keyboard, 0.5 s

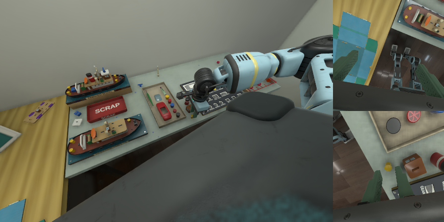R 141 476 327, 0 100 0, -25 1 97, 26. L -408 117 15, 0 100 0, 84 0 54, 110. Base. Head -32 54. Camera 519, 0 81 58, 100 0 0

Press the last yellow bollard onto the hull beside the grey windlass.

R> a2 f16 s1 q1
